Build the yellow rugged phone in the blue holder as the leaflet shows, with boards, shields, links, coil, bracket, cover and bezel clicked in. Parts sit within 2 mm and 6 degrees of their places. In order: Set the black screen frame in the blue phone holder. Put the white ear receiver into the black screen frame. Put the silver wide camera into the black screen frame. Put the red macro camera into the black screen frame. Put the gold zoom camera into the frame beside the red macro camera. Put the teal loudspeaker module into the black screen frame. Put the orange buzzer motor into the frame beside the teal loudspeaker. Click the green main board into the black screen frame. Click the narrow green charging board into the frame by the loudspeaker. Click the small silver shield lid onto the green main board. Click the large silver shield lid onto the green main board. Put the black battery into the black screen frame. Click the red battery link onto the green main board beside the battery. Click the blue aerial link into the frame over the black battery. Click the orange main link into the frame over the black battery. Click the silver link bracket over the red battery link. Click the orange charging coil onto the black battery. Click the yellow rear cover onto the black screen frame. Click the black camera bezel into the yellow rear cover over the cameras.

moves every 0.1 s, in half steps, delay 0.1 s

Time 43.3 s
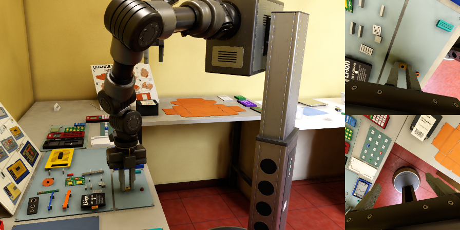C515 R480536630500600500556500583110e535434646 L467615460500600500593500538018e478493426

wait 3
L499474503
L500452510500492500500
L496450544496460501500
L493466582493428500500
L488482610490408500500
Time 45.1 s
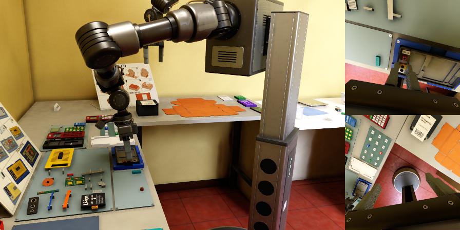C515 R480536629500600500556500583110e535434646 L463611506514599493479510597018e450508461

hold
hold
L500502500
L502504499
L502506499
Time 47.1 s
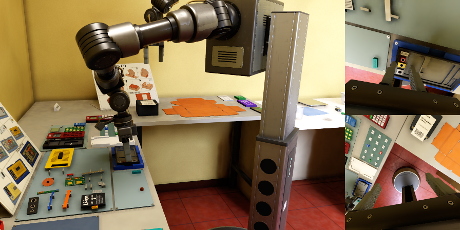C515 R480536630500600500556500583110e535434646 L462611507510599495478507597032e451508459

L502494499510500518500
L500496500507500514500
L500498500504500509500
hold
hold
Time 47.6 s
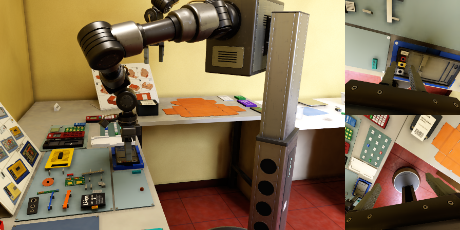C515 R480536629500600500556500583110e535434646 L462610506500600500478500598032e453508455

hold
hold
L504484492500500500491
L513472479500498500500
L527474450
L540490427500496500500
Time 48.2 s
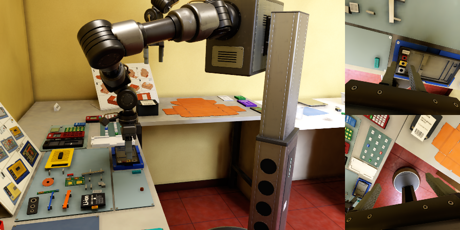C515 R480536630500600500556500583110e535434646 L463607504500600500478500597023e455505450

L542504420500496500500
L537514434500496500500
L522526461
L509530484
L500522500
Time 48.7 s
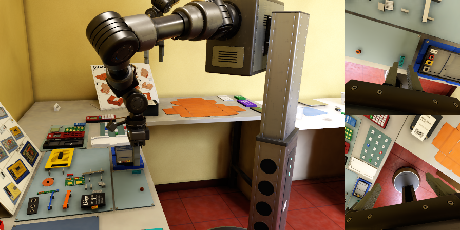C515 R480536629500600500556500583110e535434646 L471610489500600500475500597023e464504440

hold
hold
hold
hold
L500508500500500500496
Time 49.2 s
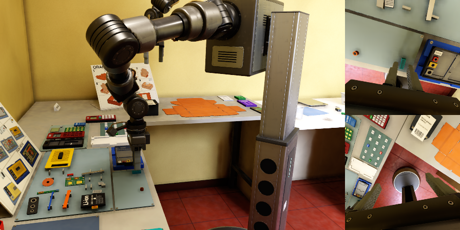C515 R480536629500600500556500583110e535434646 L471612489500600500475500597023e463504440

L498518501
L500520500
L500514500
hold
hold
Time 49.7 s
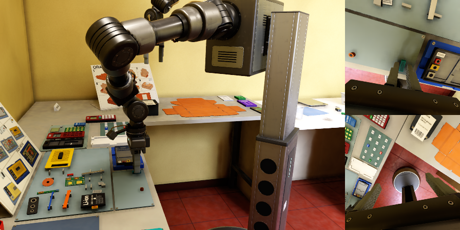C515 R480536629500600500556500583110e535434646 L471615490500600500475500597019e463506441

hold
L500500500500500500481
hold
hold
hold
hold
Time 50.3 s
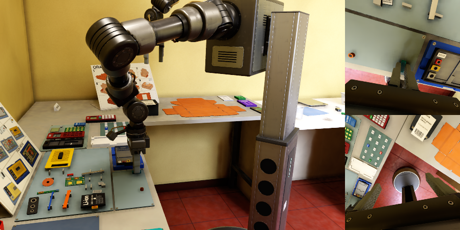C515 R480536630500600500556500583110e535434646 L471615489500600500475500597010e463506441

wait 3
L501480502
L500460507
L492450534504500499500
L486458568509500499500e473492531
L478476600512502499500
